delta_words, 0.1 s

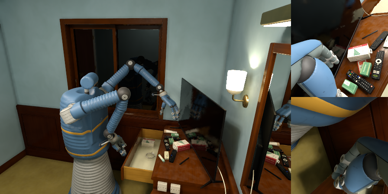R -203 1085 1534, 55 82 -13, -11 23 97, 0, tips 26 65 198, 42 83 200, 11 83 200, -19 65 101. L 252 792 1795, 0 100 0, -76 0 65, 154, tips 26 17 196, 37 -167 198, 7 -168 200, -22 -169 194. Camera 1195, 0 31 95, 100 -1 0

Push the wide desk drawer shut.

R right 3 down 22 near 1 tipnear 2 ccw 2 tipright 3t500500500i500499500m500499500r500500500 L right 0t500500500
